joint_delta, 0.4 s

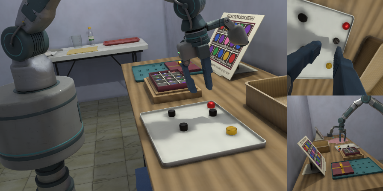R joints 47 41 88 7 43 57, 489 -463 110, 16 -5 -99, 93 -32 17, 35. Torso joints 157. Base. Camera -7 -1086 376, 39 86 -33, 89 -44 -11

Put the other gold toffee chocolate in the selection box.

R561590339522553430500 B500500500
